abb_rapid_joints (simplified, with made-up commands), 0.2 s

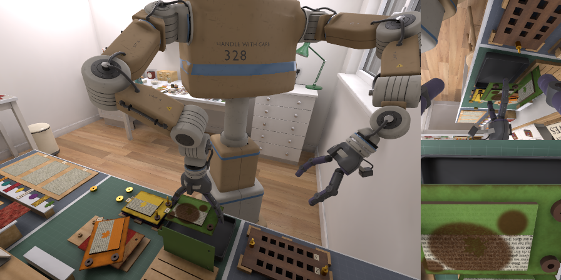R joints 62 35 -99 97 -67 -26 100, 311 -251 76, 0 0 -100, 66 75 0, 126, tips 0 -81 142, 0 81 142. L joints 88 9 -127 67 -27 36 -38, 414 35 196, -21 -53 -82, 93 -37 0, 95, tips 0 56 146, 0 -55 147. Torso joints 669. Base. Camera 735 -342 560, -84 26 -48, 29 96 1
T_ROB_R: MoveAbsJ [62.1,35.0,-99.1,96.8,-66.8,-25.9,99.7], v10, fine, tool0;
T_ROB_R: g_MoveTo 126.1;
T_ROB_R: Set_thumb [0.0,-80.7,142.0];
T_ROB_R: Set_index [0.0,81.0,142.0];
T_ROB_L: MoveAbsJ [88.4,9.1,-126.8,67.1,-26.8,36.3,-37.9], v10, fine, tool0;
T_ROB_L: g_MoveTo 94.6;
T_ROB_L: Set_thumb [0.0,55.7,146.0];
T_ROB_L: Set_index [0.0,-55.4,146.7];
Set_torso [669.4];
Set_base [0.0,0.0,0.0];

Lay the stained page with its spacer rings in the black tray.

T_ROB_R: MoveAbsJ [60.3,31.4,-99.5,90.2,-63.8,-25.8,96.1], v150, fine, tool0;
T_ROB_R: Set_thumb [0.0,-52.1,149.9];
T_ROB_R: Set_index [0.0,40.6,151.2];
T_ROB_L: g_MoveTo 95.1;
T_ROB_L: Set_thumb [0.0,55.9,146.0];
T_ROB_L: Set_index [0.0,-55.8,146.6];
